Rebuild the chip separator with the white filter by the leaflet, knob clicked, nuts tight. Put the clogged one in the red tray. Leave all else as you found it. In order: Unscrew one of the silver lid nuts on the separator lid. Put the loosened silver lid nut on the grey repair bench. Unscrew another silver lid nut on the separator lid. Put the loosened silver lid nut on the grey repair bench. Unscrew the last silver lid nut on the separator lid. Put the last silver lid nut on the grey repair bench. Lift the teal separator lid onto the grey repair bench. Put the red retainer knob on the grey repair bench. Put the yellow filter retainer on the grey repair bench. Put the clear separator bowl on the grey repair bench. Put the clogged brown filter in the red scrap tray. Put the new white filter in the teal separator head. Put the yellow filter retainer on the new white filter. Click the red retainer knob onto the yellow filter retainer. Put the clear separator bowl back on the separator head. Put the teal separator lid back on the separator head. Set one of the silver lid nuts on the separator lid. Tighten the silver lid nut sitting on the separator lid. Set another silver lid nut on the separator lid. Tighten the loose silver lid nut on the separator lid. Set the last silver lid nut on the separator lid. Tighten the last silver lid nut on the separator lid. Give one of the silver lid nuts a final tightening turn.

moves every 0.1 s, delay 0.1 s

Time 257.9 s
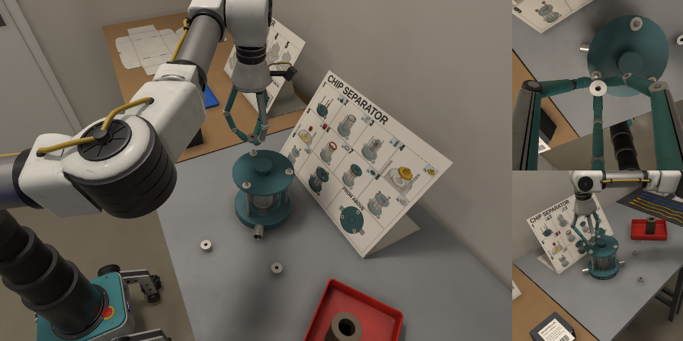C546 R491627397499600500449499414021t500483698i515509699m485509698e454568314

hold
hold
R498508501500496499500t500518494i475484488m525486489
R498516501500491499500
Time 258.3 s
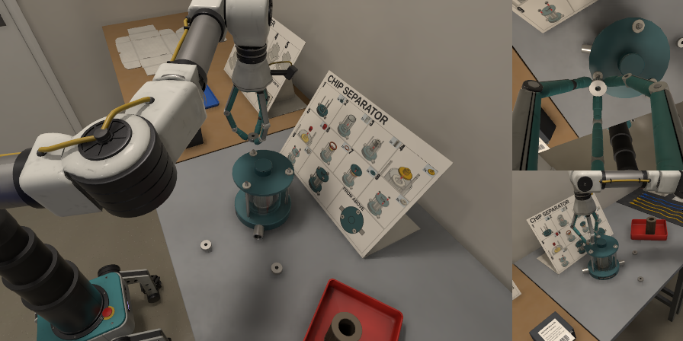C546 R491627397500600500450500413021t500483698i515509698m485509698e454568314

R498521501500488499500t500517495i476484489m524487490
R498520501500488500500
R498515501
R498511501
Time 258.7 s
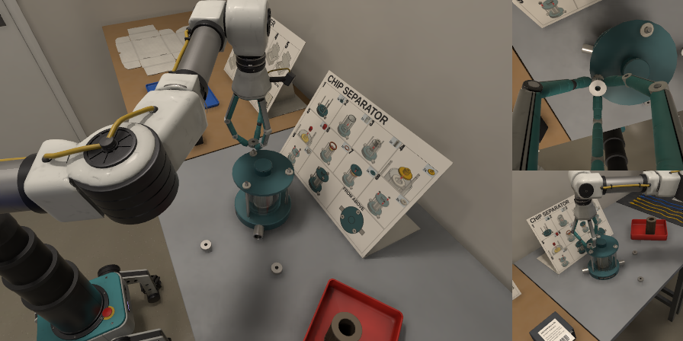C546 R491633397500600500460500408021t500483699i515509698m485509698e454572313

R499508501t500516495i477486490m521488491
R499506500i478487490
Rt500515495i478487491m520489492
hold
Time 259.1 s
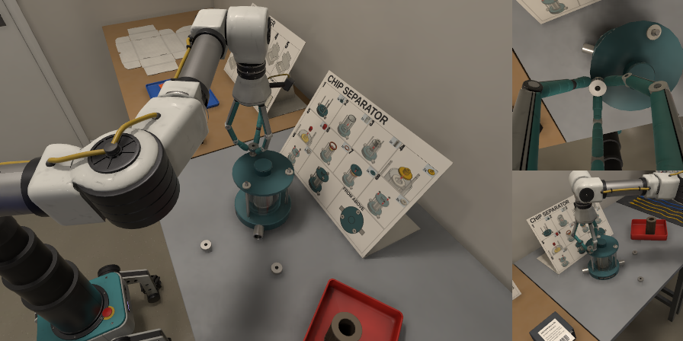C546 R491636397500600500462500407022t500483699i515509698m485509698e454573313

Rm520488492
Rt500516495i478485490m521487491
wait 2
R499499501500524500500e500497500
R499500501500549500500
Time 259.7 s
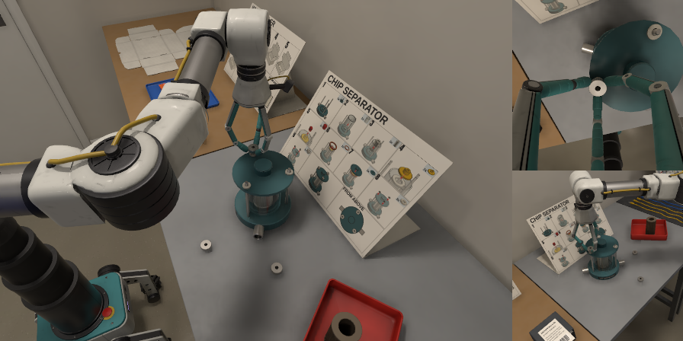C546 R491636397500600500462500408022t500483699i515509698m485509698e454573313

R499500501500570500500
R499500501500578500500e500498500
R499500501500581500500
R499499501500582500500
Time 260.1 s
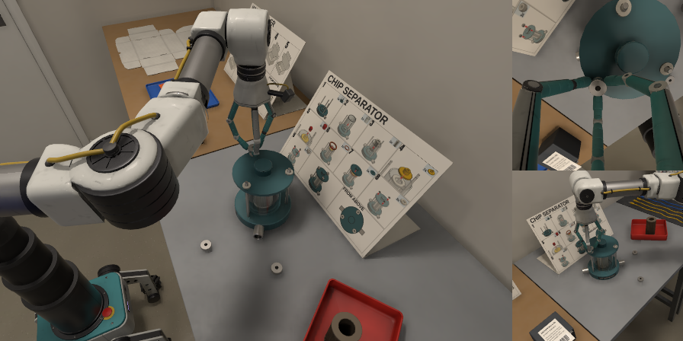C546 R491636397500600500411500454022t500483699i516508698m485509698e454572313

R499500500500583500500e500496500
R499500500500583500500i476487490
R499499500500583500500
R499499500500583500500
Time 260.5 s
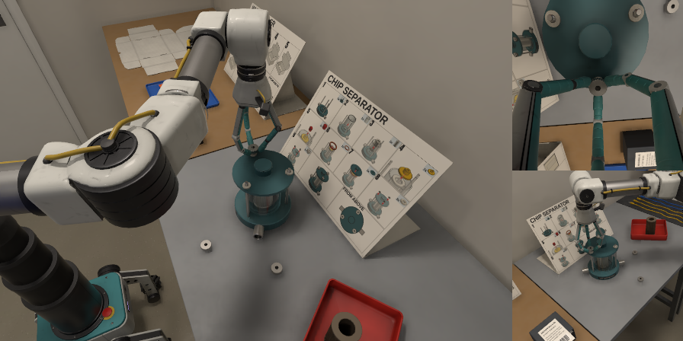C546 R491637397500600500414500550022t500483699i515509698m485509698e454571313

R499499500500583500500e500498500
R498500500500583500500
R498499500500583500500e500496500
R498500500500583500500
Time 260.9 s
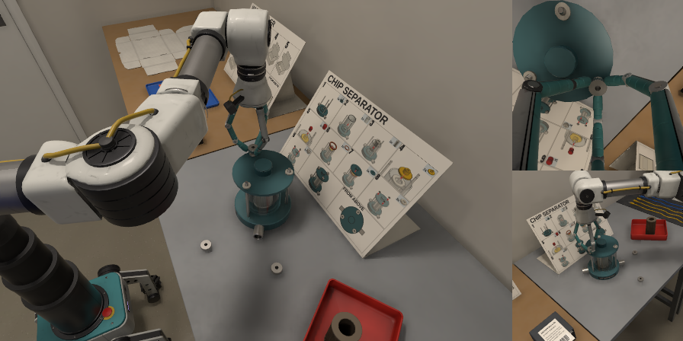C546 R491637397500600500485500599022t500483699i515509698m485509698e454570313

R498500500500583500500e500495501
R498499501500583500500
R498499501500583500500
R498500501500582500500e500498501
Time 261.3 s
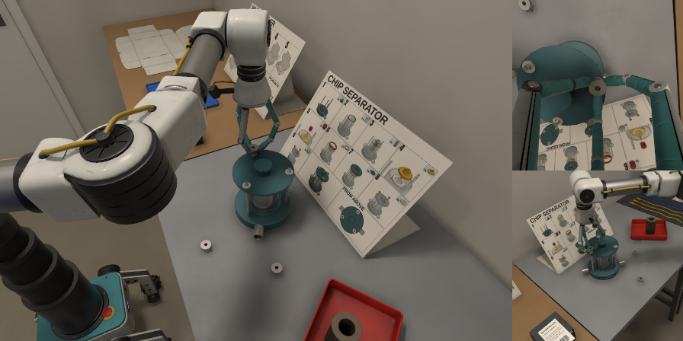C546 R491637397500600500559500581022t500483699i515509698m485509698e454569313

R498500501500582500500
R498499501500582499500e500495500
R498499501500583499500
R498499501500583499500
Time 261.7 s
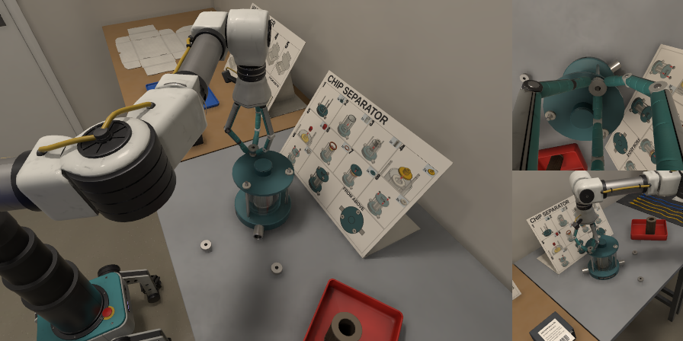C546 R491637397500600500600500505022t500483699i515509698m485509698e454568313

R498500501500583500500t501516495m520486491e499495501
R499500501501583500500
R499499501500583500500
R499499501500579500500
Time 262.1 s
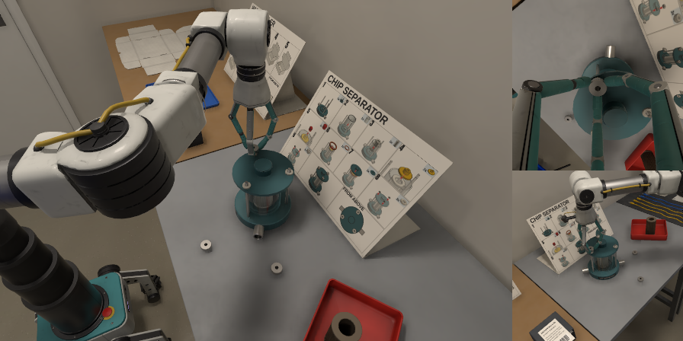C546 R491637397500600500558500418022t500483699i515509698m485508698e454566313

R499500501500558500500e499496500
R499499501500534499500
hold
hold
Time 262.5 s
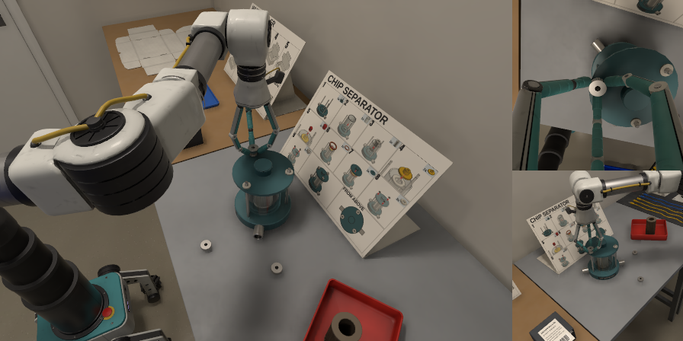C546 R491637397500600500513500401022t500483699i515509698m485508698e453565313

hold
hold
R499499501500499500500t501512497i483489493m516490494
R499499501500498500500t500504499i494496498m506497498
